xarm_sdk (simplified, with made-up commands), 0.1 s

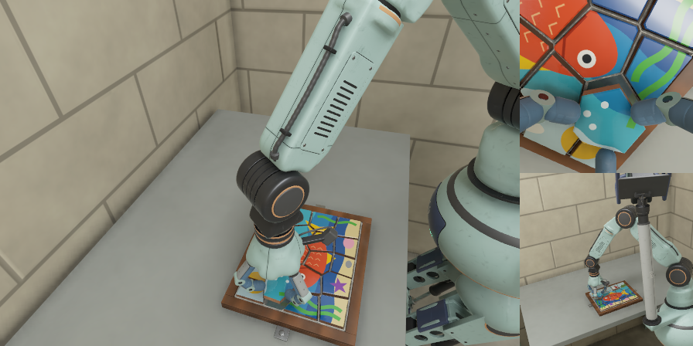R 347 315 42, 0 -3 -100, -1 100 -3, 44, tips 0 -31 134, 26 15 134, -26 14 133. Base. Camera 239 625 580, 29 -71 -64, -94 -34 -5
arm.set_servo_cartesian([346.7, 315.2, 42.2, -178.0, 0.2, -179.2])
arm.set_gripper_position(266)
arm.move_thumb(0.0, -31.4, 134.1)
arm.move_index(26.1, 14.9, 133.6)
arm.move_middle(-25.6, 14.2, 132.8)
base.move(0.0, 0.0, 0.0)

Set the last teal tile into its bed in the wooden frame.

arm.set_servo_cartesian([344.2, 318.1, 41.5, -178.4, -0.1, -177.6])
arm.set_gripper_position(175)
arm.move_thumb(0.0, -26.0, 131.6)
arm.move_index(19.6, 10.6, 130.3)
arm.move_middle(-20.4, 11.3, 130.6)
base.move(0.1, 0.0, 0.0)
